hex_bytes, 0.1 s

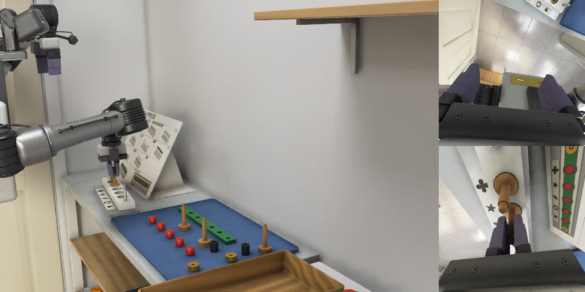R -395 506 1832, 0 100 0, 93 0 37, 11. L -561 128 1746, 0 100 0, 60 0 -80, 94. Base. Camera 596, -1 22 97, 100 3 0

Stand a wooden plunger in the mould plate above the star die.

80080180080F8057FFB48800800800800800800000800800800
